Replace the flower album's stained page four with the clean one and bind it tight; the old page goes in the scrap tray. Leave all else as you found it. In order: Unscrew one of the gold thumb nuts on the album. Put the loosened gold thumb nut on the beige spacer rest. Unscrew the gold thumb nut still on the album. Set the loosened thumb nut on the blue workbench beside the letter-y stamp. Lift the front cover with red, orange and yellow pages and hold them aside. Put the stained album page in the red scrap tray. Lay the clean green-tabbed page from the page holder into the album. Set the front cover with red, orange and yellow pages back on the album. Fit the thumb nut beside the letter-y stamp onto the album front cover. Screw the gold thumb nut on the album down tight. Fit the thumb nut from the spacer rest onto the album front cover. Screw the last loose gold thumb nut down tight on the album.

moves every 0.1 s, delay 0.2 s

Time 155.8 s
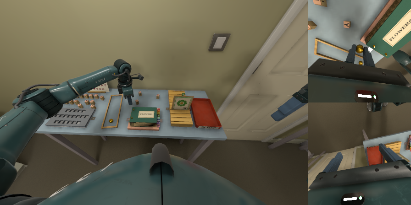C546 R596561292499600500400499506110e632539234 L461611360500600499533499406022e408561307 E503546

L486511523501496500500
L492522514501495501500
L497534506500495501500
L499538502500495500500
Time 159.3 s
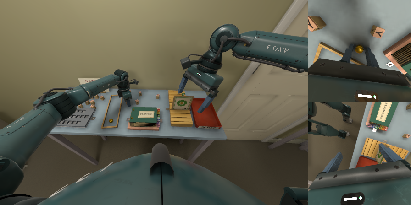C546 R531576325481597489459502591110e605525289 L454631374500600500546500411037e417566309 E503546

R496506513503519490500e477474505
R499504512504517492500e481478502
R501502511504513494500e485483501
R501501508503509496500e490488500
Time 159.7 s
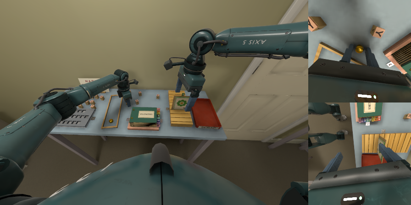C546 R527579330494600495490504599110e594513293 L454631374500600500546500411037e417566309 E503546

R500501504502505498500e494493500
R500501501501502499500
hold
R500500500
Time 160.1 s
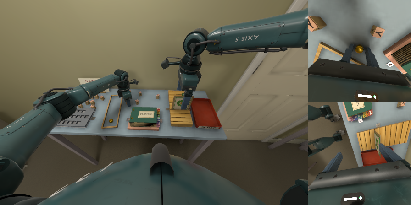C546 R527580334500600500505500600110e590508294 L454631374500600500546500411037e417566309 E503546

hold
L500499500
L500490500
L500477500
L500465500500504500500
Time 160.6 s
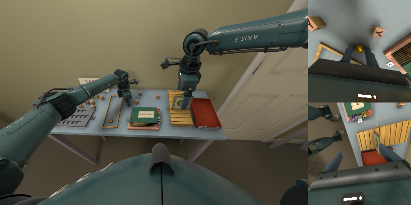C546 R527580334500600500505500600110e589508294 L454630373500600500546500411037e417566309 E503546

L501459500500509500540
L504464494499511500540
L507474486499511500540
L513487475500512500540
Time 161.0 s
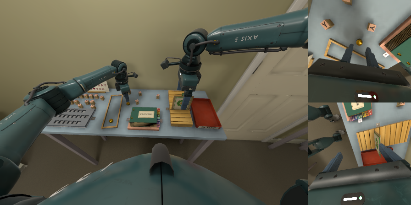C546 R527580334500600500505500600110e590508294 L454616373500600500538500408042e414561310 E503546

L519496465500514500540
L524502456499515500540
L525502452499515500537
L524502454499514499500
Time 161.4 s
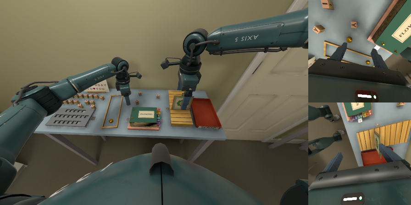C546 R527580334500600500505500600110e590508294 L460611362499600501521501402078e409559308 E503546

L521502460499513499500
L515501471499510500500
L509501482500506500500
L505500492500503500500
